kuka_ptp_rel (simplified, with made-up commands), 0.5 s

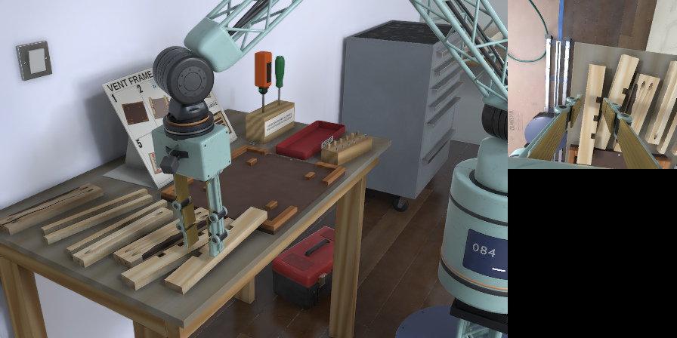R joints 31 42 85 -3 58 -29, 746 -456 71, -9 0 -100, -1 -100 0, 52. Torso joints 23. Camera 1458 133 627, -77 -50 -40, -54 84 -1

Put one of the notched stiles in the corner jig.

PTP_REL {A1 -0.01, A2 0.78, A3 0.66, A4 -0.05, A5 -1.45, A6 0.10}
